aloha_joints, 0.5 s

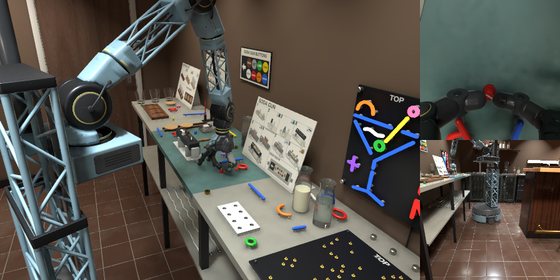R joints 5 48 5 117 -14 16 -81, 619 -8 915, 0 0 -100, -5 100 0, 8, tips 0 -17 158, 30 113 166, 0 14 160, -30 114 165. Torso joints 682. Base. Camera -242 -886 1554, 62 69 -37, 74 -67 0
[0.088, 0.837, 0.088, 2.046, -0.246, 0.272, -1.416, 0.05, 0.000, -0.017, 0.158, 0.030, 0.113, 0.166, 0.000, 0.014, 0.160, -0.030, 0.114, 0.165, 0.682, 0.000, 0.000, 0.000]

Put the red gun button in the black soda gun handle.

[0.111, 0.731, 0.132, 2.079, -0.262, 0.351, -1.450, 0.00, 0.000, -0.014, 0.156, 0.030, 0.098, 0.176, 0.000, 0.009, 0.158, -0.030, 0.099, 0.175, 0.682, 0.000, 0.000, 0.000]
